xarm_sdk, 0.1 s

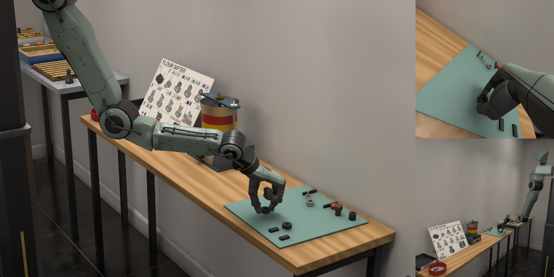R 573 -348 42, 0 0 -100, 99 -16 0, 12, tips 20 34 148, 21 76 150, 8 53 78, -14 49 70. Base. Camera -581 -1855 966, 50 79 -35, 85 -53 0
arm.set_servo_cartesian([573.2, -348.5, 42.2, 179.8, 0.1, 80.9])
arm.set_gripper_position(87)
arm.move_thumb(19.6, 33.6, 148.0)
arm.move_index(20.7, 76.2, 149.9)
arm.move_middle(8.3, 52.9, 78.2)
arm.move_ring(-13.6, 49.4, 70.3)
base.move(0.0, 0.0, 0.0)

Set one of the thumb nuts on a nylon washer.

arm.set_servo_cartesian([582.7, -323.4, 75.9, 179.9, 0.1, 81.0])
arm.set_gripper_position(0)
arm.move_thumb(20.6, 41.9, 145.7)
arm.move_index(21.7, 66.7, 147.2)
arm.move_middle(8.3, 53.4, 76.1)
arm.move_ring(-13.7, 50.2, 68.3)
base.move(0.2, 0.0, 0.0)
